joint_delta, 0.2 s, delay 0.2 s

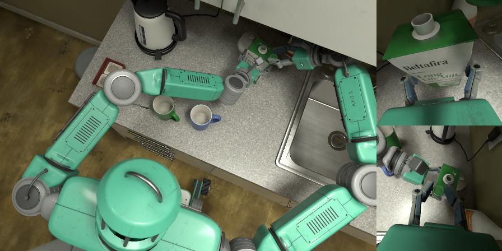R joints 103 43 88 71 133 71 -54, 643 -236 231, 13 71 -70, 98 -19 -1, 27. L joints 101 -15 65 64 42 49 92, 674 -198 120, 84 -29 -45, -33 -94 0, 89. Torso joints 325. Base. Camera 147 -102 1043, 23 7 -97, 30 -95 0

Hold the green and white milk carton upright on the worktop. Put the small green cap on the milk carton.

R491446502425501505481473 L500499500500500501499494 B500500500
